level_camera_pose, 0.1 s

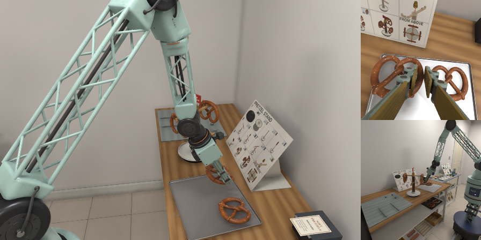R 184 765 907, 47 87 11, 23 0 -97, 19. Base. Camera 862, -1 47 88, 100 2 0
R546691477547587511523500403019 B500500500

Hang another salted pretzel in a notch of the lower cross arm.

R546689477543590507518499402000
